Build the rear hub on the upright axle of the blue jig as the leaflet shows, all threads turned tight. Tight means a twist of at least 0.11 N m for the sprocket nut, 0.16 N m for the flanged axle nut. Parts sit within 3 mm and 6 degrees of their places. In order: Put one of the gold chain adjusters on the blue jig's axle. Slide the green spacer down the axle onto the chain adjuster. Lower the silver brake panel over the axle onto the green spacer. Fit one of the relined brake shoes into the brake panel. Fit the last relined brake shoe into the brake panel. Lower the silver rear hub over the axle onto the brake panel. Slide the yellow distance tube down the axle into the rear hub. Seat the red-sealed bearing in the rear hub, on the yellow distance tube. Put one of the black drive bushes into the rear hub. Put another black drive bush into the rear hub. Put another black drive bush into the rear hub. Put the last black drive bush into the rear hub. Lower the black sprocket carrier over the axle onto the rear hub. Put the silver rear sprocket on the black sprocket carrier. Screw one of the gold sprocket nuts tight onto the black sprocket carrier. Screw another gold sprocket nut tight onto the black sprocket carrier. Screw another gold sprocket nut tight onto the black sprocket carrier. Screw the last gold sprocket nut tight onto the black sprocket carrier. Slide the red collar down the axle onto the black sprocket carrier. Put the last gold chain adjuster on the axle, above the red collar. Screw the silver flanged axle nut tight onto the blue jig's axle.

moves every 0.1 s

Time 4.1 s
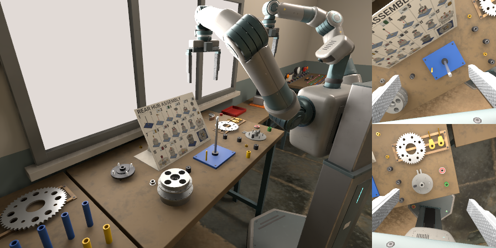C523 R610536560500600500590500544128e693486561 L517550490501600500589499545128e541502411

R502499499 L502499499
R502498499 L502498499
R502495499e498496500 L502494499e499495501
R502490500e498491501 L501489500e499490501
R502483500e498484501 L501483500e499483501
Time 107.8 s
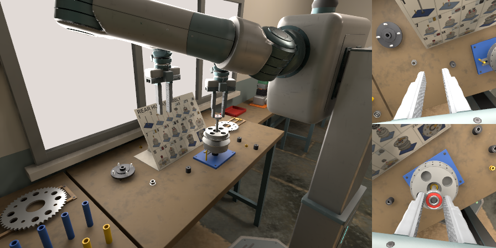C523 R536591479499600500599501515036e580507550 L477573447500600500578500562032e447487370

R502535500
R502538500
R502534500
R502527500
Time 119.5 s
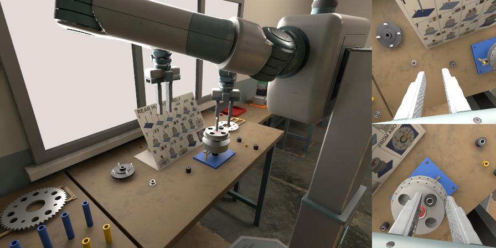C523 R545604489499600500599501489045e591517557 L476573447500600500578500562032e447487370

R540514538
R547528546e564512527
R552536550
R552539549
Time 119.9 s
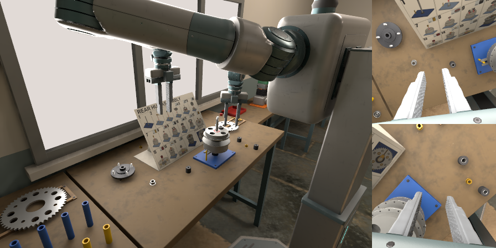C523 R560612504499600500599501489045e610520565 L477573447500600500578500562032e447487370

R551540548
R546541543500500499500
R538540535e550516505
R527537524e531515501
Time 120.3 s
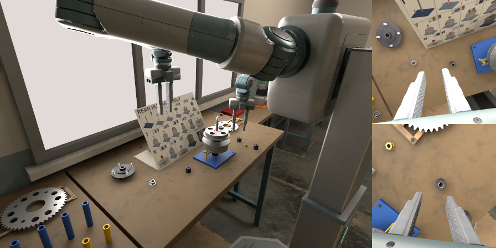C523 R574626517499600499599501489045e632526569 L477573447500600500578500562032e447487369

R515529513
R507520506
hold
hold
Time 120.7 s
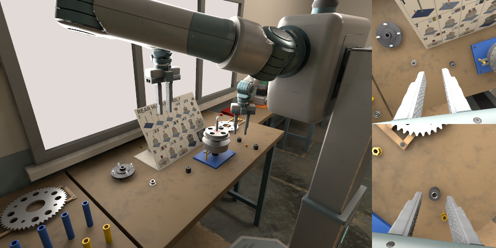C523 R577632519500600500599500489045e637530569 L476574447500600500578500562032e447487370

hold
hold
R501508500
R501516500
R502521500
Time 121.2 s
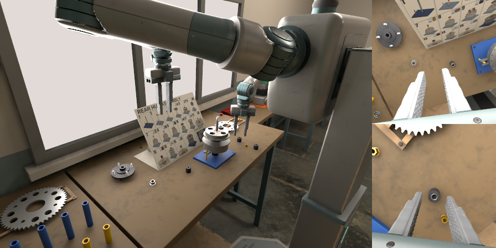C523 R577636520500600500599500489045e636531568 L477573447500600500578500562032e447487370

R502520500
R502514499
hold
hold
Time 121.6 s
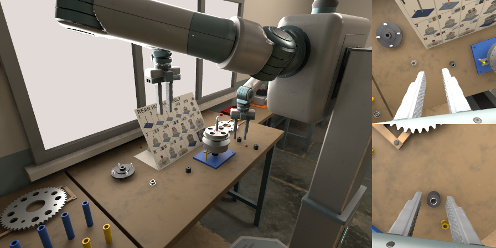C523 R577640520500600500599500489045e636535567 L477573447500600500578500562032e447487370

hold
R501499499500500500460
R501499499500500500460
R501499500500500500476
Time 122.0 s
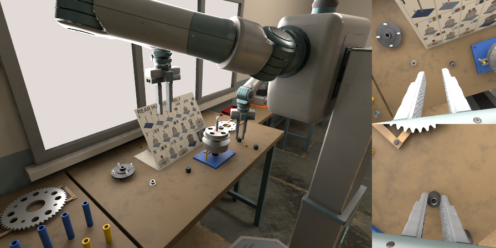C523 R577640519500600500599500489023e636535567 L477573447500600500578500562032e447487370

hold
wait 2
R499489498
R497478494500499500500
R490464484500497500500e482481502
